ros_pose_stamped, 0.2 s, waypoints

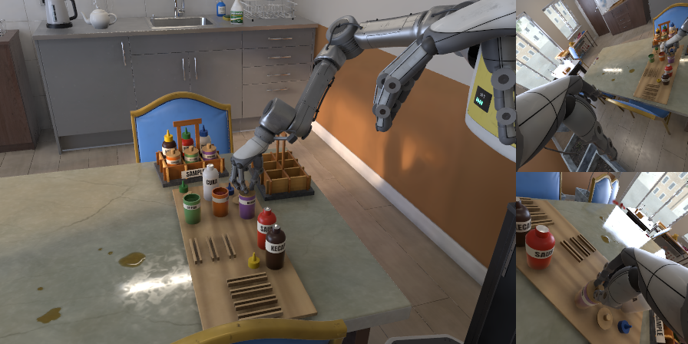R 622 -306 108, 0 1 -100, 90 43 1, 6, tips 17 39 134, 26 61 136, 6 62 134, -11 47 60. L 454 400 589, 0 0 -100, -91 42 0, 104, tips 9 10 133, 25 -112 135, 7 -113 135, -11 -113 131. Base. Camera 694 829 763, -8 -88 -47, -100 8 1
right_pose: {position: {x: 0.6217, y: -0.3056, z: 0.1085}, orientation: {x: -0.536, y: -0.844, z: -0.006, w: 0.004}}
right_gripper: {position: 0.0064}
right_thumb: {thumb_x: 0.0166, thumb_y: 0.0385, thumb_z: 0.1336}
right_index: {index_x: 0.0255, index_y: 0.0606, index_z: 0.1356}
right_middle: {middle_x: 0.0059, middle_y: 0.0617, middle_z: 0.1344}
right_ring: {ring_x: -0.0108, ring_y: 0.0469, ring_z: 0.0601}
left_pose: {position: {x: 0.4537, y: 0.3996, z: 0.5893}, orientation: {x: 0.539, y: -0.842, z: 0.001, w: 0.001}}
left_gripper: {position: 0.1037}
left_thumb: {thumb_x: 0.0088, thumb_y: 0.0100, thumb_z: 0.1331}
left_index: {index_x: 0.0249, index_y: -0.1124, index_z: 0.1349}
left_middle: {middle_x: 0.0065, middle_y: -0.1126, middle_z: 0.1353}
left_ring: {ring_x: -0.0113, ring_y: -0.1132, ring_z: 0.1313}
base: {forward: 0.0000, left: 0.0000, turn_left: 0.000}

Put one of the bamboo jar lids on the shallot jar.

right_pose: {position: {x: 0.6216, y: -0.3056, z: 0.1082}, orientation: {x: -0.536, y: -0.844, z: -0.005, w: 0.004}}
right_gripper: {position: 0.0000}
right_thumb: {thumb_x: 0.0166, thumb_y: 0.0385, thumb_z: 0.1346}
right_index: {index_x: 0.0255, index_y: 0.0606, index_z: 0.1366}
right_middle: {middle_x: 0.0059, middle_y: 0.0617, middle_z: 0.1354}
right_ring: {ring_x: -0.0108, ring_y: 0.0470, ring_z: 0.0602}
left_pose: {position: {x: 0.4538, y: 0.3994, z: 0.5894}, orientation: {x: 0.539, y: -0.842, z: 0.001, w: 0.001}}
base: {forward: 0.0000, left: -0.0001, turn_left: 0.000}
